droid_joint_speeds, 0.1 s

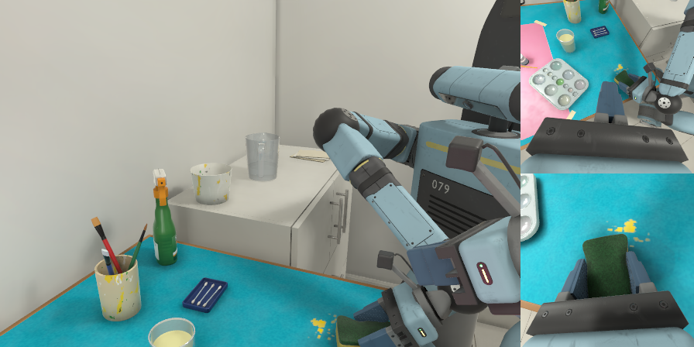R joints 107 -21 -115 85 -111 98 133, 518 170 25, 72 -39 -58, -47 -88 1, 54. L joints 59 49 -19 100 108 -88 151, 590 335 269, 22 -82 -53, -97 -26 0, 0. Torso joints 38. Camera 885 603 491, -35 -88 -31, -93 37 0

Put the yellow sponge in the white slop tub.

[0.03, 0.23, -0.05, 0.25, -0.07, -0.06, 0.06, 0.45, 0.01, 0.00, 0.00, 0.01, 0.00, 0.00, 0.01, 1.00, 0.000]
